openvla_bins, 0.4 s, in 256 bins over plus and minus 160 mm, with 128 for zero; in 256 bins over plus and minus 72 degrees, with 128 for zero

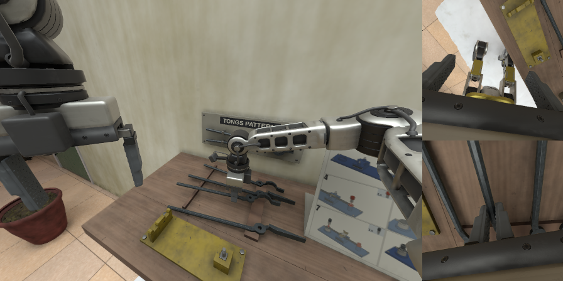R 81 194 489, 0 91 41, 29 -40 87, 11. L -172 66 203, 0 91 42, 94 -15 32, 110. Base. Camera 1254, 0 -91 -42

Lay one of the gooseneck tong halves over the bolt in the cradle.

128 108 119 128 128 128 0 128 128 128 128 128 128 255 128 128 128
